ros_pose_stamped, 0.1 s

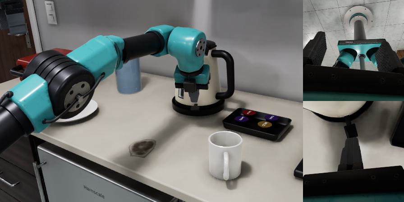R 902 -234 94, 35 16 -92, 41 -91 0, 0. L 526 63 348, 0 0 -100, -24 -97 0, 94. Camera 102 -822 499, 66 64 -39, 67 -74 -7
right_pose: {position: {x: 0.9015, y: -0.2341, z: 0.0936}, orientation: {x: -0.959, y: -0.208, z: -0.190, w: 0.041}}
right_gripper: {position: 0.0000}
left_pose: {position: {x: 0.5265, y: 0.0630, z: 0.3479}, orientation: {x: 0.993, y: -0.118, z: 0.001, w: 0.000}}
left_gripper: {position: 0.0940}

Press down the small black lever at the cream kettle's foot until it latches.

right_pose: {position: {x: 0.9094, y: -0.2318, z: 0.0686}, orientation: {x: -0.959, y: -0.207, z: -0.191, w: 0.041}}
left_pose: {position: {x: 0.5266, y: 0.0630, z: 0.3479}, orientation: {x: 0.993, y: -0.118, z: 0.000, w: 0.000}}
